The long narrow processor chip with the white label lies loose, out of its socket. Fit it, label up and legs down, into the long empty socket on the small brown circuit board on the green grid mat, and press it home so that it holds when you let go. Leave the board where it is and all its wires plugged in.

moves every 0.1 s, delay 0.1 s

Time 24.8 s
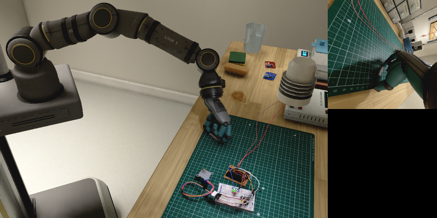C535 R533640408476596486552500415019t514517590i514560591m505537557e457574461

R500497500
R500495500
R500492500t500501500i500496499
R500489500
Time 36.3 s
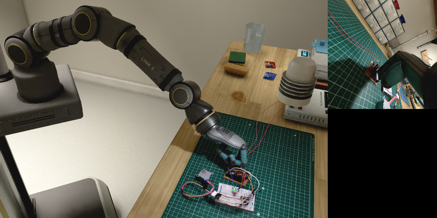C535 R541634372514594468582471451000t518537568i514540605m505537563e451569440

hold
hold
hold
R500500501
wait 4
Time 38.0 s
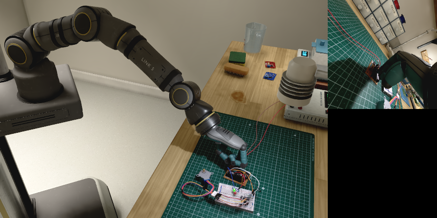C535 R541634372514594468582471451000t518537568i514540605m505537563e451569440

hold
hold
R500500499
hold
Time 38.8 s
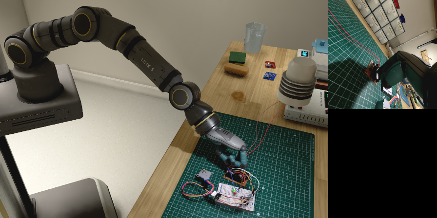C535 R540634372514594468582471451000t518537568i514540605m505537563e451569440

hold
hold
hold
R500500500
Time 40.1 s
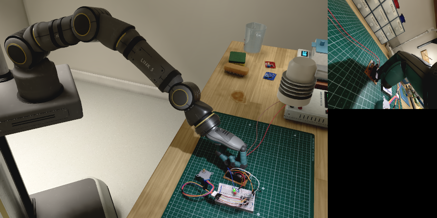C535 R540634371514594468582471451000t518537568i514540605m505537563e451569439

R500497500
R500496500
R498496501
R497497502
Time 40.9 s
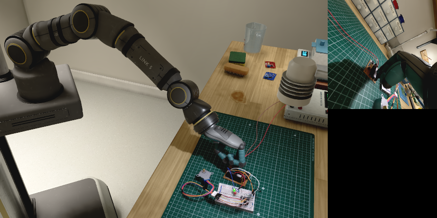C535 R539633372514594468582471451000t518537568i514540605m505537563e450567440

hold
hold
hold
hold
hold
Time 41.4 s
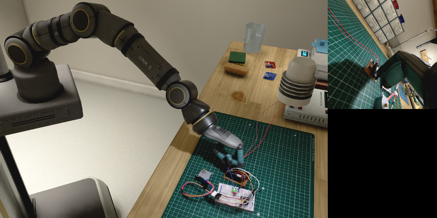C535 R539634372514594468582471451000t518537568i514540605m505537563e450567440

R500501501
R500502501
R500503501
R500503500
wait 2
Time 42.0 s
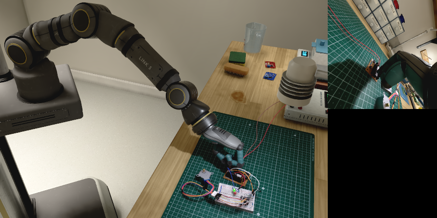C535 R539634372514594468582471451000t518537568i514540605m505537563e451567440

R500502500
hold
hold
R500500500
R500499500
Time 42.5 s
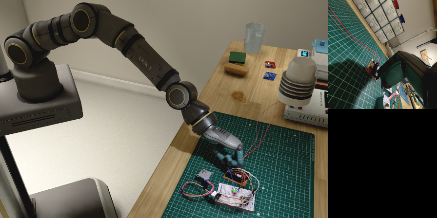C535 R539634372514594468582471451000t518537568i514540605m505537563e451567441

R500498500
R500497500
R500497499
hold
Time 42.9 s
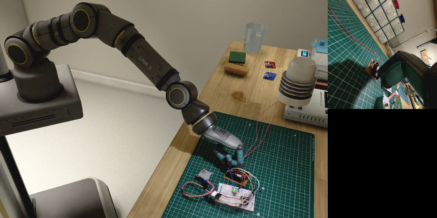C535 R539634372514594468582471451000t518537568i514540605m505537563e450567440

R500500499
R500502500
R500504500
hold
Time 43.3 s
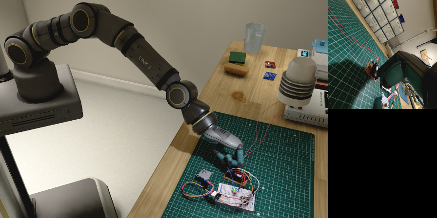C535 R539634372514594468582471451000t518537568i514540605m505537563e451567440

R500502501
R500502501
hold
hold
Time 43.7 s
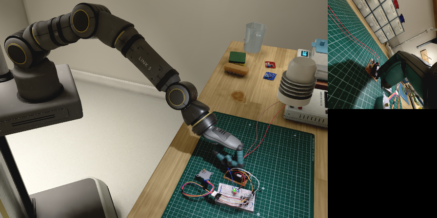C535 R539634372514594468582471451000t518537568i514541605m505537563e451567440

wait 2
R500503500
hold
R500504500i500499500
hold
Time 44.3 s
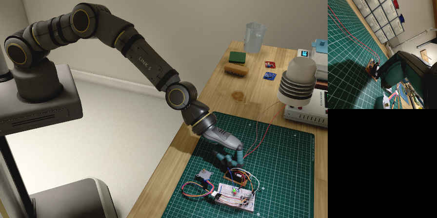C535 R539634372514594468582471451000t518537568i514541605m505537563e451567440

hold
hold
R500505500
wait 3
R500506500i500498499
R500507500
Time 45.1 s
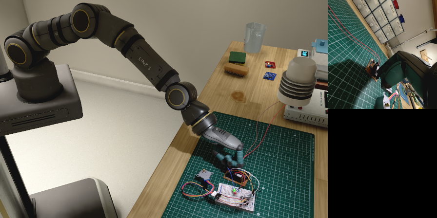C535 R539634372514594468582470451000t518537568i514541605m505537563e451567440

hold
R500507500500500501500i500499500
Ri500500501
Ri500499500
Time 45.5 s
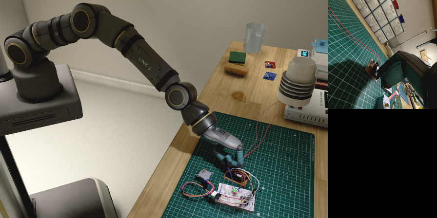C535 R539634372515593467582470451000t518537568i514541605m505537563e451567441

Ri500498499
hold
Ri501497499
hold
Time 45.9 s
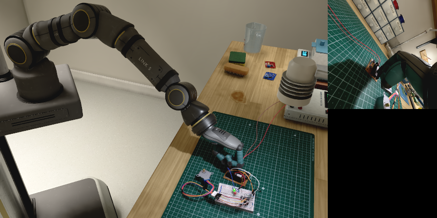C535 R539634372515593467582470451000t518537568i514541605m505537563e451567441

hold
hold
Ri500497499
hold
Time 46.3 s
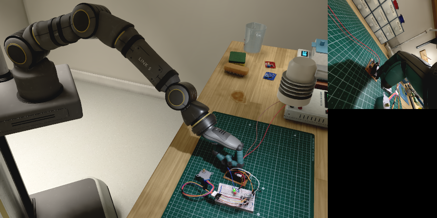C535 R539634372515593467582470451000t518537568i515540605m505537563e451567441

hold
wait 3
R500507501
hold
hold
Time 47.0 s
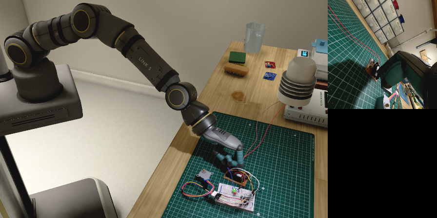C535 R539634372515593467582470451000t518537568i514540605m505537563e451567441

Ri500498499
R501506500
R501505500
R500503500i500498499
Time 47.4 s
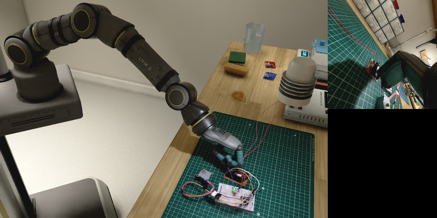C535 R539635372514593467582470451000t518537568i515539604m505537563e451568441

R500502501i500498499
R500501501
R500500501
R500499501i500501500
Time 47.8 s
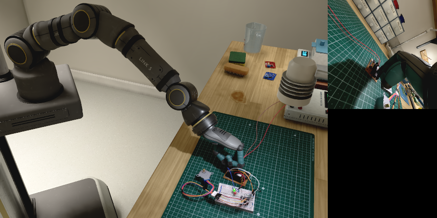C535 R539634372514594467582471451000t518536568i515538604m505537563e451567441

R500498500
R500498500
R500497500
Ri499503501
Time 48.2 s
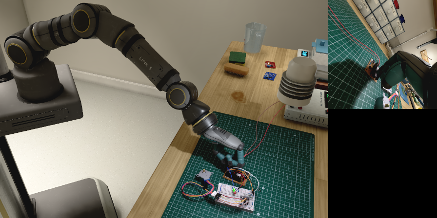C535 R539634372514594468582471451000t518536568i515537604m505537563e451567440

R500498500
hold
Ri500501500
Ri500501500
hold
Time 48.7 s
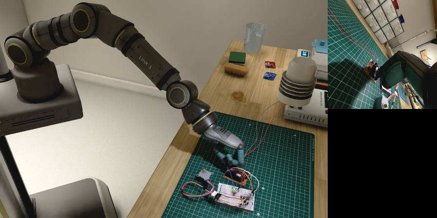C535 R539634372514594468582471451000t518536568i515538604m505537563e451567440

Ri499504501
hold
hold
R501500501i500501501
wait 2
R501501501i500501500
R501502501
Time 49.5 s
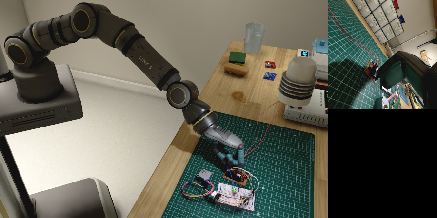C535 R539634372514594468582471451000t518537568i515539604m505537563e451567441

R501503500
R500503500
R500503500i499503501
hold
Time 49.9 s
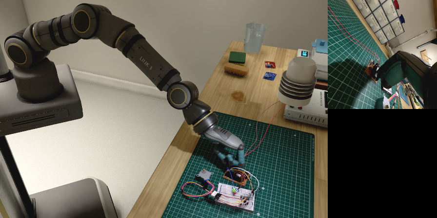C535 R539634372514594468582471451000t518537568i515539604m505537563e451567441

R500503500
hold
hold
hold
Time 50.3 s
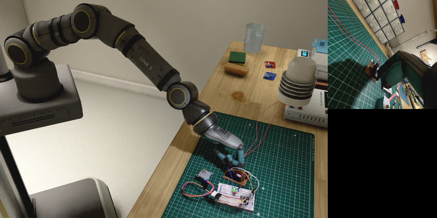C535 R539634372514594468582471451000t518537568i514540604m505537563e451568441

R500504500
R500505500
hold
hold
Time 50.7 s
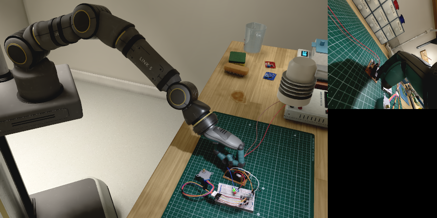C535 R539634372514593467582470451000t518537568i514540604m505537563e451568441

hold
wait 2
R500503500
R500502500i500501500
R500501500
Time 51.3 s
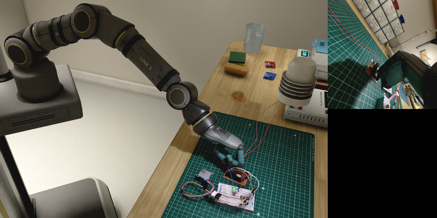C535 R539634372514593467582470451000t518537568i514541604m505537563e451568441

R500500500i500500499
R500498500
R500497500i501494498
R499497500i501493498
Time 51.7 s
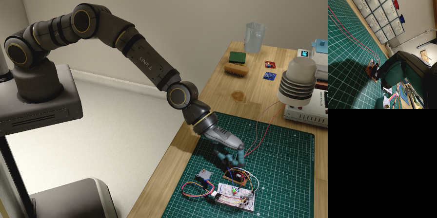C535 R539634372514594468582471451000t518537568i515541604m505537563e451567441

R498498501i500498500
R498499501i500502501
Ri499504502
hold
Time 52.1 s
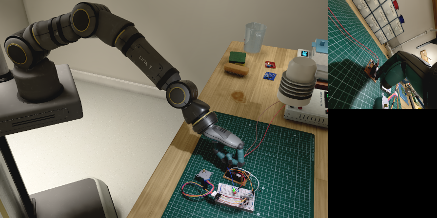C535 R539634373514594468582471451000t518537568i515538603m505537563e451566441

hold
hold
R500501500
R500502500
R500503500
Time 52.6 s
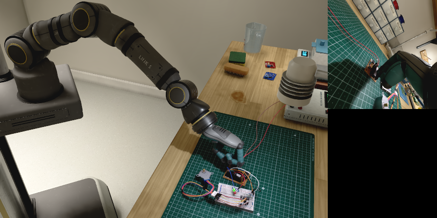C535 R539634373514594468582471451000t518537568i514540605m505537563e451567441

R500503500
hold
R500502500
hold
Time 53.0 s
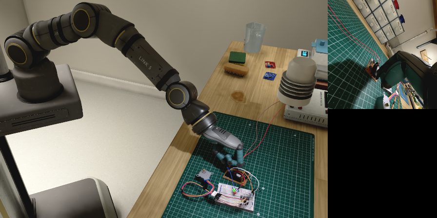C535 R539634372514594468582471451000t518537568i514540605m505537563e451567441

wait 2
R500502500500497500500i500501500
R500502500500495500500
R499502500500493500500
R500502500500493500500i500502501
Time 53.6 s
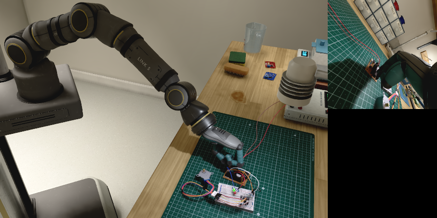C535 R539634372515593468584470454000t518537568i514541605m505537563e449566439

Ri500503501
Ri500502501
Ri500498499
hold
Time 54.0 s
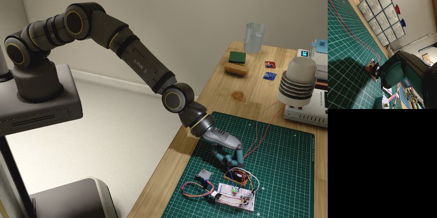C535 R539634372517593469586470458000t518537568i514542605m505537563e448565436

hold
Ri500498499
Ri500497499
hold
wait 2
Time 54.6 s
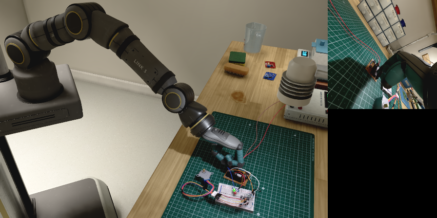C535 R539634372517593469586470458000t518537568i514540604m505537563e448565436

hold
Ri500497499
hold
hold
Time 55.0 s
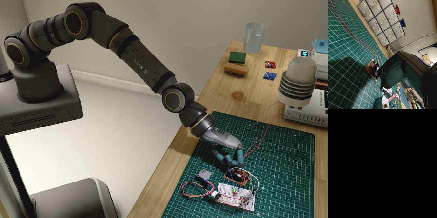C535 R539634372517593469586470458000t518537568i515539604m505537563e448565436

Ri500499500
Ri500501500
hold
R500503500500498501500
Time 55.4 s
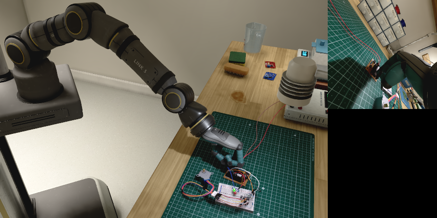C535 R539634372517593469586470458000t518537568i515538604m505537563e448565436

R500503500500495501500
R500503500500494500500i499504501
hold
Ri499505501
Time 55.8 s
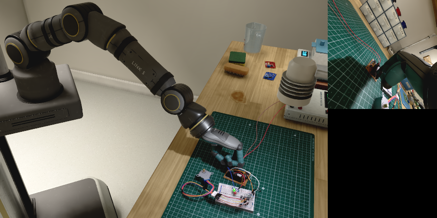C535 R539634372518593469588470462000t518536568i515538604m505537563e446565433

hold
Ri499503501
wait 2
R500504500i499503501
R500505500
Ri499504501
hold
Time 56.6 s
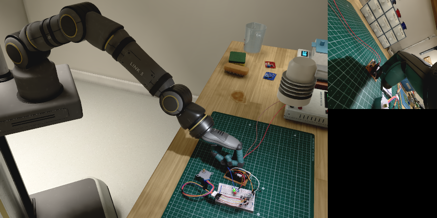C535 R539634372519593469588470463000t518537568i515539604m505537563e446565432

hold
R501505500i499504501
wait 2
R501506500i499505502
R501507500
hold
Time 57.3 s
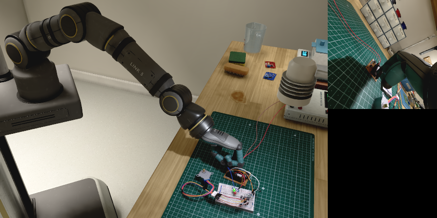C535 R539634372519593469588470463000t518537568i515539604m505537563e446565432

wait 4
R500508500
R500509500
hold
Ri499504501
hold
Ri499504501
Ri499506502
